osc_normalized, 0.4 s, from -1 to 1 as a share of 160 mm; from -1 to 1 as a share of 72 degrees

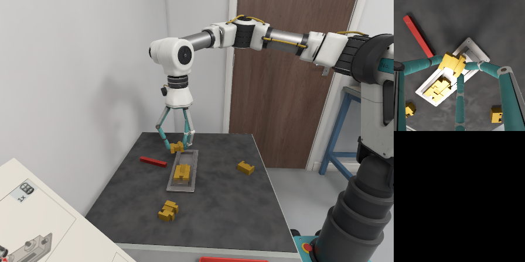R 622 -96 62, 0 0 -100, -98 -19 0, 35, tips 0 -41 200, 12 9 200, -12 9 200. Base. Camera 565 473 408, 1 -89 -46, -100 0 -2

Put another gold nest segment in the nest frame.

[-0.102, 0.205, -0.053, -0.002, -0.002, -0.132, 0.77, 0.000, 0.000, 0.000, 0.000, 0.000, 0.000, 0.000, 0.000, 0.000, 0.000, 0.000, 0.000]
